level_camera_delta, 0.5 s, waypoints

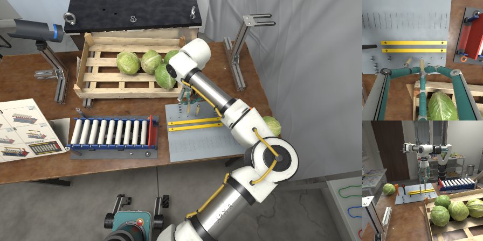R 58 700 417, 0 100 1, -92 0 39, 9, tips 0 -12 198, 9 6 198, -9 6 198. Base. Camera 868, 3 91 41, 100 -3 0

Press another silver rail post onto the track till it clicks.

R401440491499498501517t500523491i470482484m530482484
